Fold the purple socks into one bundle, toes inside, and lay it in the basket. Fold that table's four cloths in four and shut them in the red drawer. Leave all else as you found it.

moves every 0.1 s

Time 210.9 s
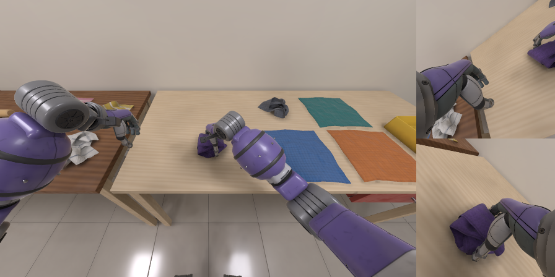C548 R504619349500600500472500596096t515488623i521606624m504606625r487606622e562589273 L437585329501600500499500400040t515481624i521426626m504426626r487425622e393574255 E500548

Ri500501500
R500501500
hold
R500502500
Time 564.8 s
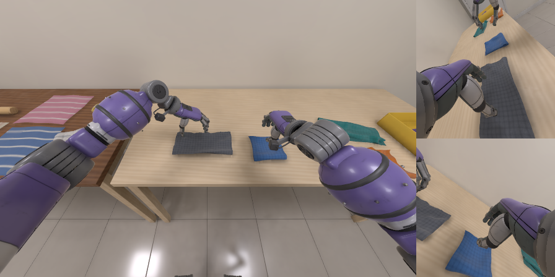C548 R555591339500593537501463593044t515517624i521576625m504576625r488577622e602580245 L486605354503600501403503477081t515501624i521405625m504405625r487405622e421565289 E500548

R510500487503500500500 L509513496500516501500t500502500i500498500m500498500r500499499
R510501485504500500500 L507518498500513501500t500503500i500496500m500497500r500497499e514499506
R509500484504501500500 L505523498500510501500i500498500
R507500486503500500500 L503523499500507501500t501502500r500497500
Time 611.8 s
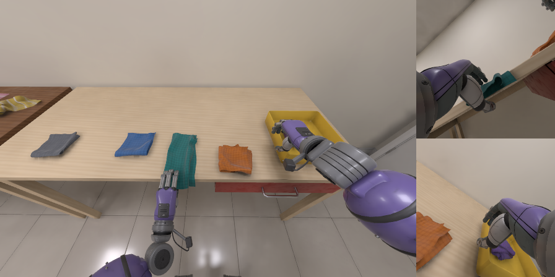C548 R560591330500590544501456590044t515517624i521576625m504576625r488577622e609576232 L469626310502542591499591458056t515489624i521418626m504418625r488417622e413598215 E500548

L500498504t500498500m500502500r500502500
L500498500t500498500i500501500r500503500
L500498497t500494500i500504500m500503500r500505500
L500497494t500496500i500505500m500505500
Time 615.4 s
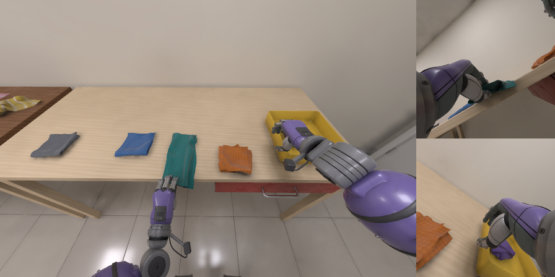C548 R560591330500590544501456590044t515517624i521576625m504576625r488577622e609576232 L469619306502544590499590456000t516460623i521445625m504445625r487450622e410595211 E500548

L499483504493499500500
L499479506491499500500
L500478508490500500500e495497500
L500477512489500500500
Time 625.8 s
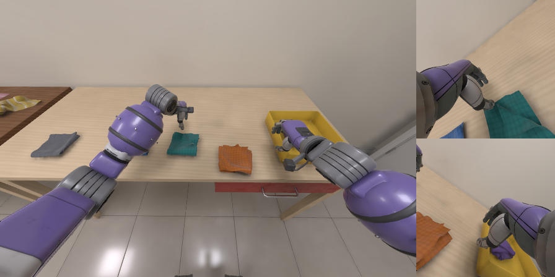C548 R560591330500590544501456590044t515517624i521576625m504576625r488577622e609576232 L473604369501600507491507401046t515484624i521423625m504423625r487423622e429580282 E500548

B500491500
B501484500
B501479500
B500474500
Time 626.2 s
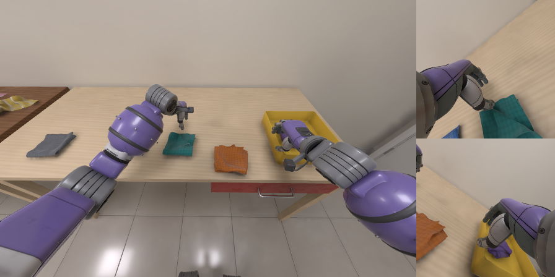C548 R560591330500590544501456590044t515517624i521576625m504576625r488577622e611576232 L473604369501600507491507401046t515484624i521423625m504423625r487423622e431580282 E500548

B500470499
B500467499
B501465500
L501500500 B501465500
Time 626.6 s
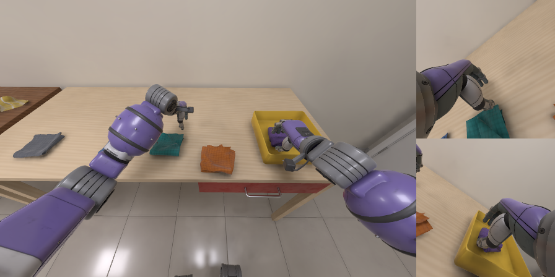C548 R560591330500590544501456590044t515517624i521576625m504576625r488577622e609576232 L473604369501600507491507401046t515484624i521423625m504423625r487423622e429580282 E500548

B500466500
B500468499
B500471499
B501475500
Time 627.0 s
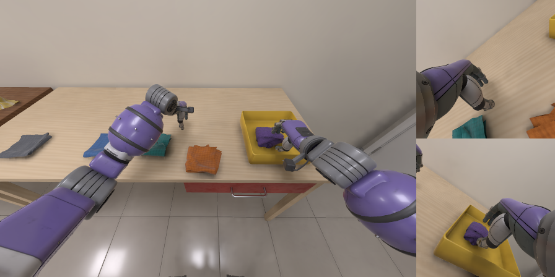C548 R560591330500590544501456590044t515517624i521576625m504576625r488577622e609576232 L473603369501600507491507401046t515484624i521423625m504423625r487423622e429580282 E500548

B501481500
B500486500
B500492500
hold
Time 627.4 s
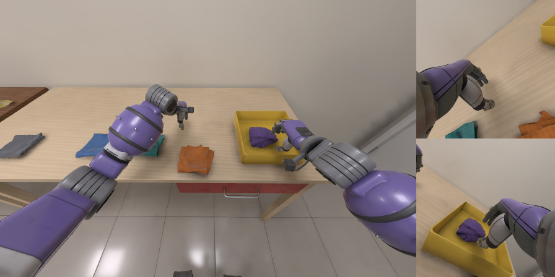C548 R560591330500590544501456590044t515517624i521576625m504576625r488577622e609576232 L473604369501600507491507401046t515484624i521423625m504423625r487423622e429580282 E500548

hold
hold
hold
hold
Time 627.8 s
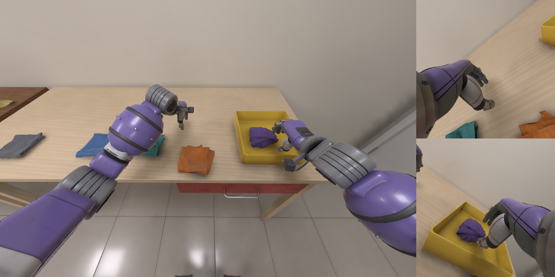C548 R560591330500590544501456590044t515517624i521576625m504576625r488577622e609576232 L473604369501600507491507401046t515484624i521423625m504423625r487423622e429580282 E500548

hold
hold
L501499496500503500500
L503498491500507500500t500499500i500501500
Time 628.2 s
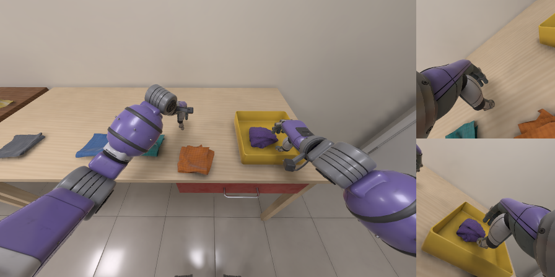C548 R560591330500590544501456590044t515517624i521576625m504576625r488577622e609576232 L473603368501600507488507401046t515484624i521423625m504423625r487423622e429580282 E500548

L505497487500512500500
L507497484500515500500i500499500
L506497482499516500500i500501500m500501500
L506497482499516500500i500500501m501500500r500501500
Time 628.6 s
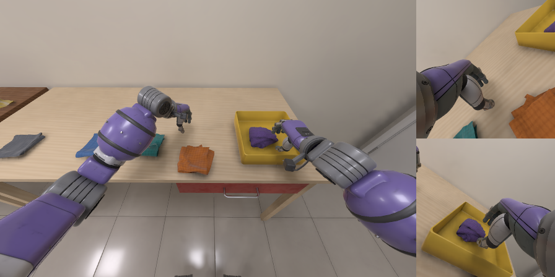C548 R560591330500590544501456590044t515517624i521576625m504576625r488577622e609576232 L475602362502600506470507405045t515483624i521423625m504423625r487423622e424581279 E500548

L506498483499516500500t500495500i500503500m500501500
L507499483499516500500t500499500i500501500
L506499483500516500500
L506499484500516500500m500501500
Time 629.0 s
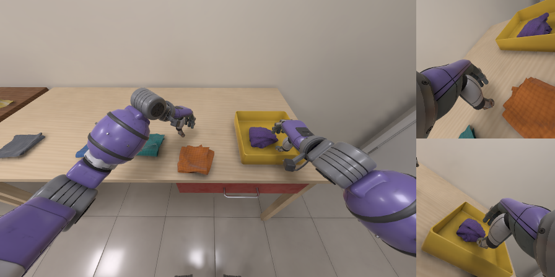C548 R560591330500590544501456590044t515517624i521576625m504576625r488577622e609576232 L478601353503600505445506416042t515481624i521425625m504424625r487423622e420581277 E500548

L505500485499516500500
L506500485499517500500
L506500485499516500500
L505500485499516500500i500501500r500501500
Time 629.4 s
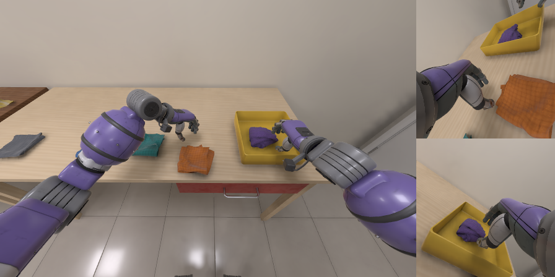C548 R560591330500590544501456590044t515517624i521576625m504576625r488577622e609576232 L480601348504600504429505430042t515482624i521425625m504425625r487423622e417580276 E500548

L505501485499516501500
L505502484500516501500
L506503484500516501500
L506504485499516500500
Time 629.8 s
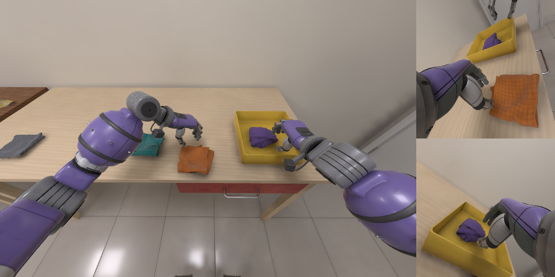C548 R560591330500590544501456590044t515517624i521576625m504576625r488577622e609576232 L483602340503600503412504452042t515482624i521425625m504425625r487424622e415579275 E500548

L506504486499516500500t500499500m500501500
L505505486499516501500
L504507487499516501500
L504508488500516501500i500501500r500501500
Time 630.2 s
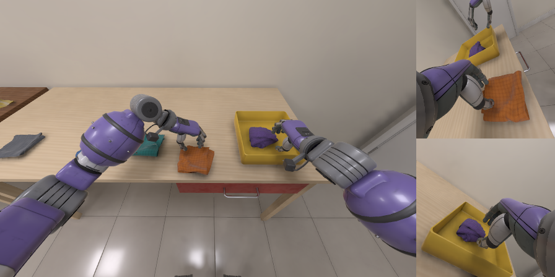C548 R560591330500590544501456590044t515517624i521576625m504576625r488577622e609576232 L485604334503600501404503471041t515481624i521425625m504425625r487424622e415579276 E500548

L504508490500516501500
L504510491499516501500
L503516493499513501500
L502521495500511501500i500499500
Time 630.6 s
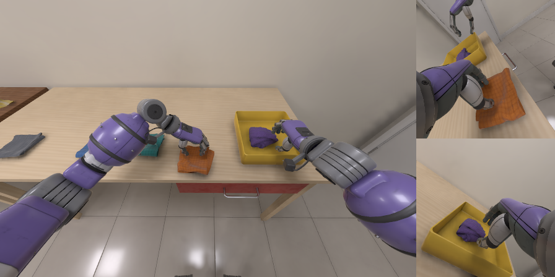C548 R560591330500590544501456590044t515517624i521576625m504576625r488577622e609576232 L486609331501600500400501493040t515481624i521426625m504426625r487425622e417579277 E500548

L502523496500508501500
L501520498500504501500
L500512499500502500500
L500504500
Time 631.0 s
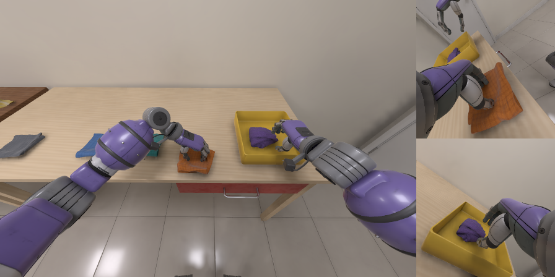C548 R560591330500590544501456590044t515517624i521576625m504576625r488577622e609576232 L487617329501600500400501502041t515481624i521425625m504426625r487425622e418581276 E500548

hold
hold
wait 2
L500501500
L500502500
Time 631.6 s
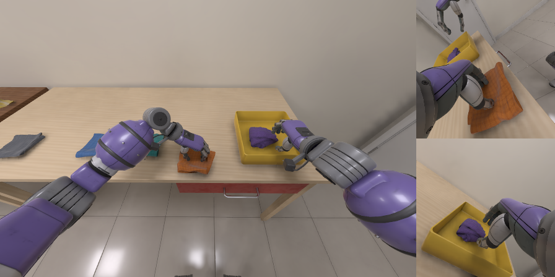C548 R560591330500590544501456590044t515517624i521576625m504576625r488577622e609576232 L487617329501600500400501502041t515481624i521425625m504426625r487425622e419581276 E500548

L500503500
L500503500
hold
L500502500
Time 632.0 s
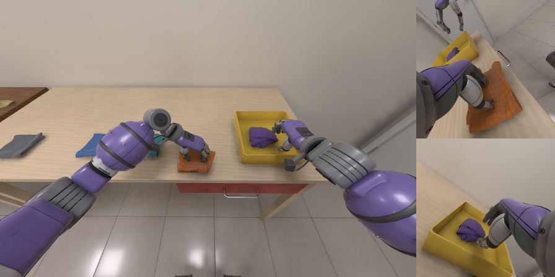C548 R560591330500590544501456590044t515517624i521576625m504576625r488577622e609576232 L487618330501600500400501502041t515481624i521425625m504426625r487425622e419581276 E500548

L500503500i500501500
L500503500
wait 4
L499502500500500500500
hold
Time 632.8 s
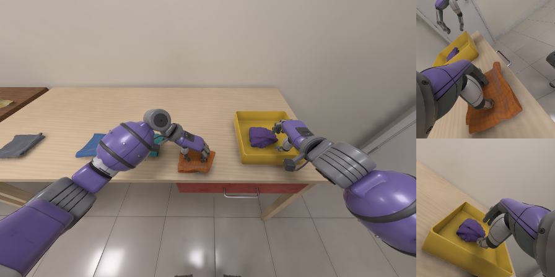C548 R560591330500590544501456590044t515517624i521576625m504576625r488577622e609576232 L487619330502600500400502502040t515481624i521426625m504426625r487425622e419581276 E500548

L499503500500500499500
hold
L499502500
L500502500t500499500
hold
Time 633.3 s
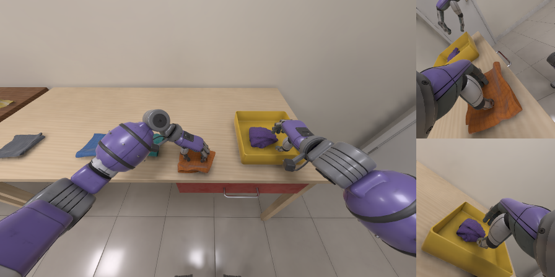C548 R560591330500590544501456590044t515517624i521576625m504576625r488577622e609576232 L487619330503600500400503502040t515481624i521426625m504426625r487425622e419582275 E500548

hold
L499502500500499500500
L499502501500497500500t500499501
L498502501500494500500
L497502502500490500500
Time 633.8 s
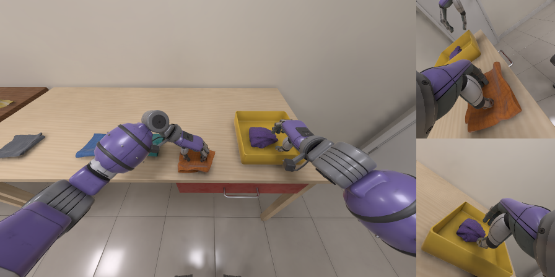C548 R560591330500590544501456590044t515517624i521576625m504576625r488577622e609576232 L486619330503600500400503495039t515480625i521426625m504426625r487425622e418582274 E500548

L496502502500488500500t501499500
L496502502500487500500
L496502502500486500500t501502500
L496502502499485500500
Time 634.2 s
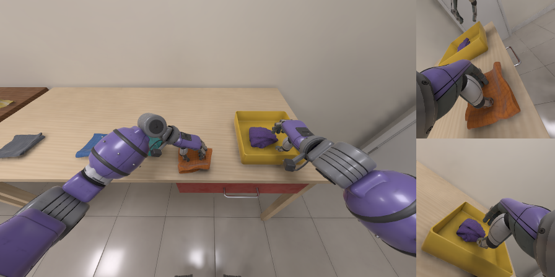C548 R560591330500590544501456590044t515517624i521576625m504576625r488577622e609576232 L485619331503600501402503479037t515478625i521426625m504426625r487425622e416583271 E500548

L496502501500486500500t501503500
L497502501500486500500t501503500
L497503501500486500500t501503500i499500500
L496503501500486500500t501503500
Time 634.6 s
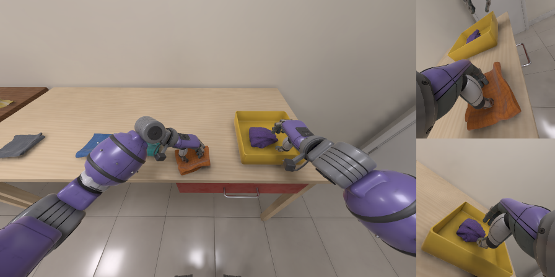C548 R560591330500590544501456590044t515517624i521576625m504576625r488577622e609576232 L484619331503600501409503459039t515480624i521426625m504426625r487425622e414585268 E500548

L496502500500486500500t501503500
L496502500500486500500t501503500
L496502500500486500500i500499500
L496502499500486500500
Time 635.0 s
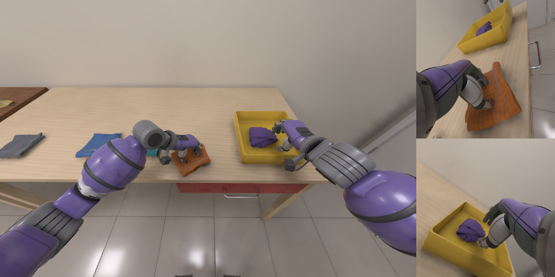C548 R560591330500590544501456590044t515517624i521576625m504576625r488577622e609576232 L482619332503600502420503440040t515481624i520425625m504426625r487425622e413587264 E500548

L496503499500486500500i501500500
L497503499499486501500
L497502499499486501500
L497502498500486500500
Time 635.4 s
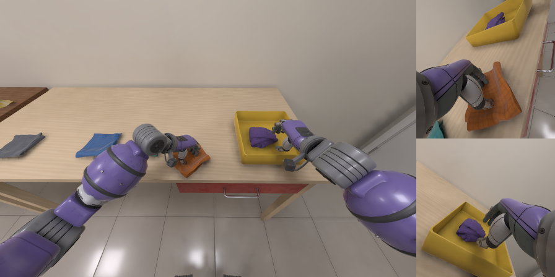C548 R560591330500590544501456590044t515517624i521576625m504576625r488577622e609576232 L481619331502600502434503425041t515481624i521425625m504426625r487425622e414590261 E500548

L497503498500486500500t500502501
L497503498500486500500
L497503497500486500500
L497503497500486500500
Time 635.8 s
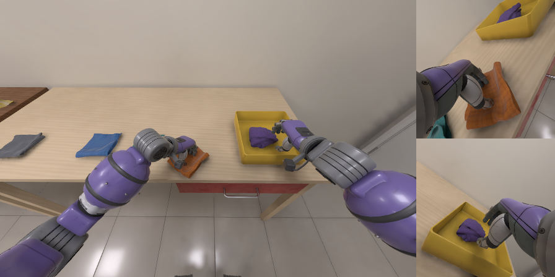C548 R560591330500590544501456590044t515517624i521576625m504576625r488577622e609576232 L480619331502600503448503414040t514480624i521425625m504426625r487425622e416593258 E500548

L497503497500486500500i499501500
L497503496499486501500
L497502496499486501500t502503500
L498502496500486500500
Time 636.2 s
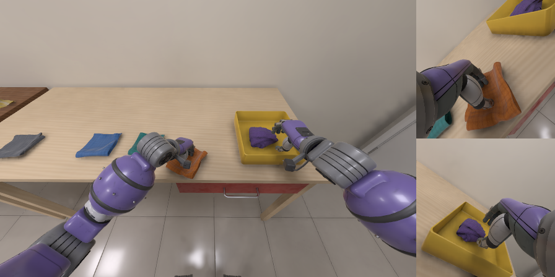C548 R560591330500590544501456590044t515517624i521576625m504576625r488577622e609576232 L479619330501600502467502406040t514481625i521426625m504426625r487425622e420595255 E500548

L497503496500486500500
L497503495500486500500
L497502495500486500500t501502501
L497502494500489500500
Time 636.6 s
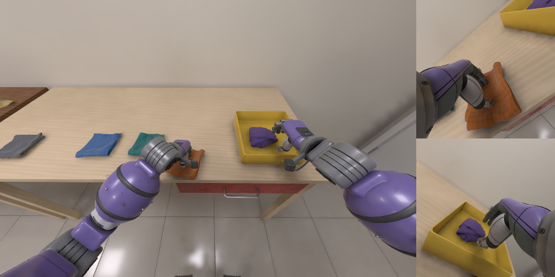C548 R560591330500590544501456590044t515517624i521576625m504576625r488577622e609576232 L478619328501600503489503401040t515481625i521426625m504426625r487425622e424598253 E500548

L497503492500492501500
L498503489499494501500
L498503486499495500500i501500500
L499503483500495500500
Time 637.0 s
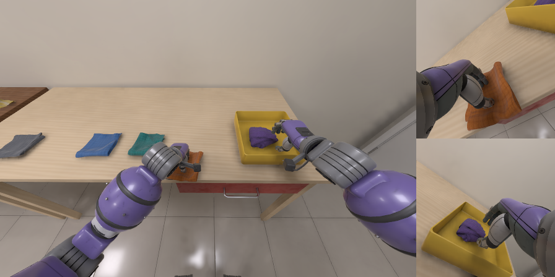C548 R560591330500590544501456590044t515517624i521576625m504576625r488577622e609576232 L477619323501600503497503400039t516480625i521426625m504426625r487425622e425600250 E500548

L498503481500495500500
L499503484t500504500
L499503488499498500500
L500503493
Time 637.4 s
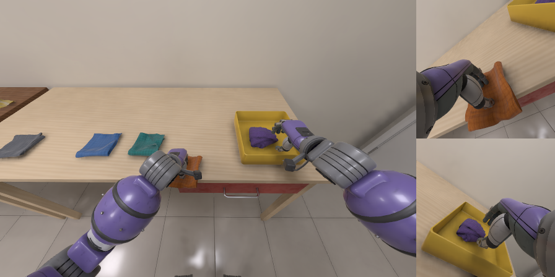C548 R560591330500590544501456590044t515517624i521576625m504576625r488577622e609576232 L476619318501600503502503400040t516481625i522426625m504426625r487425622e425601245 E500548

Lt499504500i499500500
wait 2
Li500501500
L500498499501500501500t500503500i500499500m500499500r500499500
L500491498502500501500
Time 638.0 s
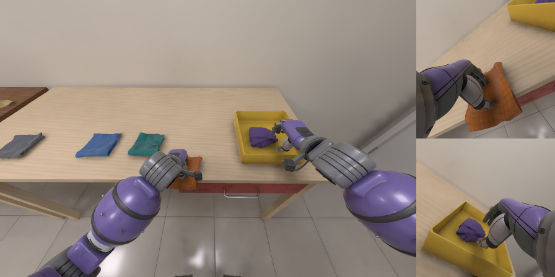C548 R560591330500590544501456590044t515517624i521576625m504576625r488577622e609576232 L476619317500600503502503400042t515482624i521425625m504426625r487425622e425601245 E500548

L500485498504501501500t500504500i500497500m500497500r500497500
L499483496508502500500t500501500
L498488491511501500500t500502500i500496500m500496500r500496500
L498492484514501500500t500501500
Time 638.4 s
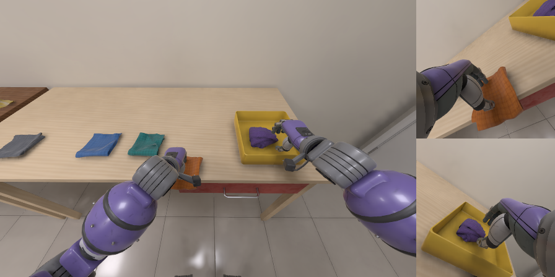C548 R560591330500590544501456590044t515517624i521576625m504576625r488577622e609576232 L476613316500599511500511401047t515485624i521423625m504423625r487422622e423601242 E500548

L498496478515501501500t500503500i500496500m500496500r500496500
L497498475516500501500e480495461
L498499477516500500500t500503500i500497500m500497500r500497500
L499500480516501500500m500498500
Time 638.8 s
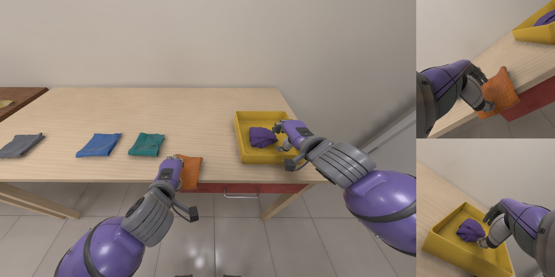C548 R560591330500590544501456590044t515517624i521576625m504576625r488577622e609576232 L475611307500593536500536407055t515488624i521418625m504418625r487418622e415600226 E500548

L499503484516501500500
L499506488515500500500t500501500
L500510490515500500500
L500513491516500500500
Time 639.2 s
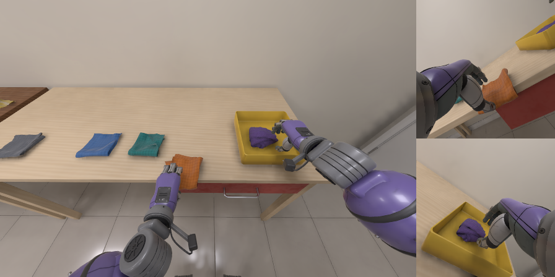C548 R560591330500590544501456590044t515517624i521576625m504576625r488577622e609576232 L474612302500584555499555416057t515489624i521417625m504417625r487417622e411596212 E500548

L500514492516500500500e498495481
L500513493516500500500e500497487
L500513494516500500500e502499492
L500513495516500500500
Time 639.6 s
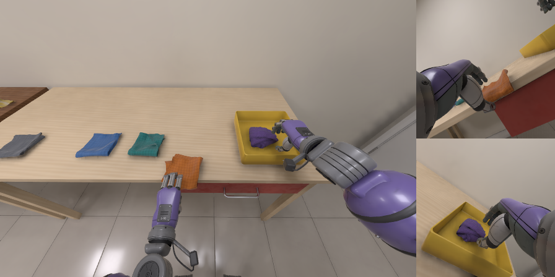C548 R560591330500590544501456590044t515517624i521576625m504576625r488577622e609576232 L474618299501567575499575433058t515490624i521417625m504417625r487417622e411594206 E500548

L500513496516500500500
L500513499516500500500
L500514503515500500500t500499500i500501500m500501500
L500512509511500500500
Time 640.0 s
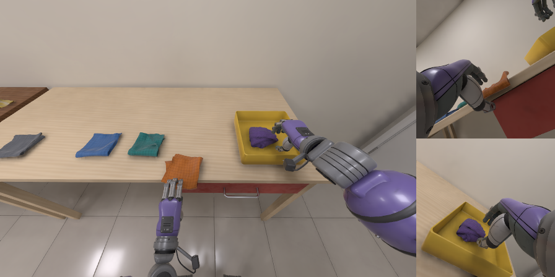C548 R560591330500590544501456590044t515517624i521576625m504576625r488577622e609576232 L474623299501548588499588452057t515489624i521417625m504417625r487417622e413596208 E500548

L500509510507500500500
hold
hold
L500500500
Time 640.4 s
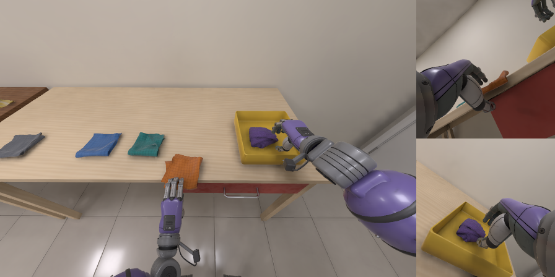C548 R560591330500590544501456590044t515517624i521576625m504576625r488577622e609576232 L474625301501542591499591458056t515489624i521418625m504418625r487417622e415598211 E500548

hold
L500501504
L500502510499500499500
L500503514
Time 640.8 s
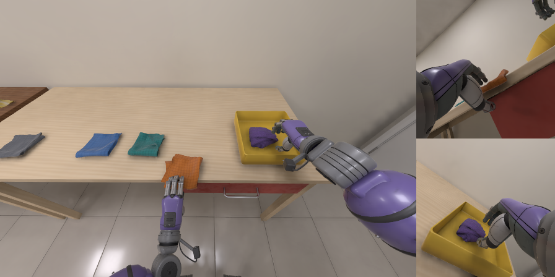C548 R560591330500590544501456590044t515517624i521576625m504576625r488577622e609576232 L474626304501543590500590457056t515489624i521418625m504418625r487417622e415598212 E500548

L500502515
L500501511t500498500i500501500r500503500
L500499504t501494500i500503500m500502500
Lt500496500i500504500m500505500r500505500
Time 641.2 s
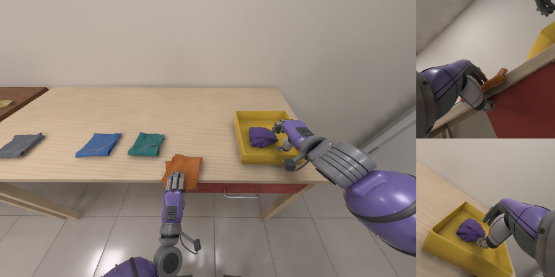C548 R560591330500590544501456590044t515517624i521576625m504576625r488577622e609576232 L475626308501543590500590457053t515487624i521419625m504418625r487419622e416599214 E500548

L500498499t500497500i500502500m500502500
L500497499i500502500m500501500
L500497499i500501500r500503500
L500498498t500495500i500503500m500502500r500505500
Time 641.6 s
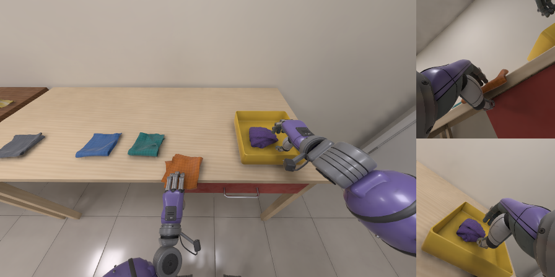C548 R560591330500590544501456590044t515517624i521576625m504576625r488577622e609576232 L475625307501543590500590457047t515484624i521422625m504421625r487423622e416599214 E500548

L500498498t500499500r500502500
L500498499t500496500i500505500m500505500r500504500
L500498499t500496500i500505500m500505500
L500497499i500505500m500505500r500505500
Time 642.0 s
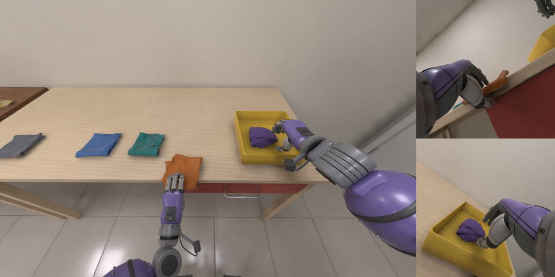C548 R560591330500590544501456590044t515517624i521576625m504576625r488577622e609576232 L475624307501543590500590457037t515479624i521428625m504426625r487428622e416599214 E500548

L500497499t500496500i500505500m500505500
L500498499t500496500i500505500m500505500r500505500
L500498499t500496500i500504500m500505500
L500498499t500496500i500505500m500505500r500504500
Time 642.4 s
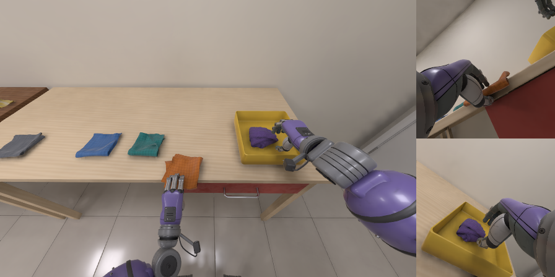C548 R560591330500590544501456590044t515517624i521576625m504576625r488577622e609576232 L475623306501543590500590457027t515475625i521433625m504433625r487433622e415599213 E500548

L500498499t500495500m500504500
L500498498t500495500i500504500m500505500r500504500
L500498498t500495500i500503500
L500497499t500496499i500503499m500501500r500506500
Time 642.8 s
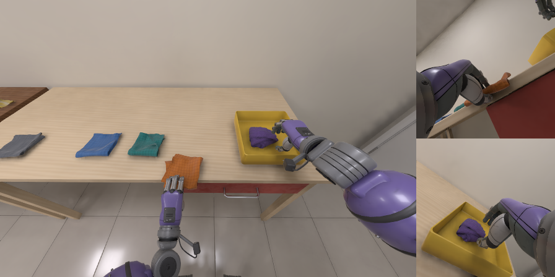C548 R560591330500590544501456590044t515517624i521576625m504576625r488577622e609576232 L475622306501543590500590457017t516469625i521438626m504438625r487437622e415598212 E500548

Lt499498500i500502500m500502500r500502500
L500498499t499496500i500505500m500505500r500504500
L500497499i500504500
L500498499t500498500i500501500m500501500r500505500
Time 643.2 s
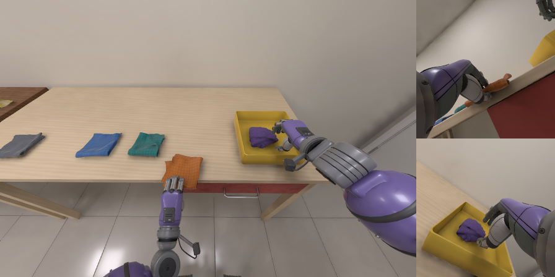C548 R560591330500590544501456590044t515517624i521576625m504576625r488577622e609576232 L475621305501543590500590457007t515465624i521443625m504442625r487442622e414598212 E500548

Lt501494498i500503499m500501499r500506500
Lt500499500i500501500m500501500r500502500
Lt501495499i500503500m500502500r500503500
Lt501493498i500504499m500503500
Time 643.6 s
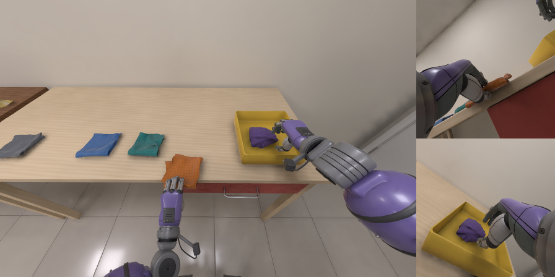C548 R560591330500590544501456590044t515517624i521576625m504576625r488577622e609576232 L475621305501543590500590457003t515462624i521444625m504443625r487447622e414598212 E500548

Lt501492497i500505498m500503499
Lt500494498i500504498r500502500
Lt500497499i500503499m500502499
Li500502499
hold
L500496501498500500500t500497500i500502500
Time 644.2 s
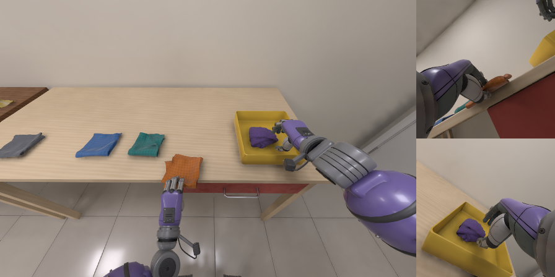C548 R560591330500590544501456590044t515517624i521576625m504576625r488577622e609576232 L475621305501543590500590457003t515461624i521444625m504444625r487449622e414598212 E500548

L500490503495500500500
L500483506492500501500t500497499
L500476508488500501500r501501499
L500472510486500500500t500498499
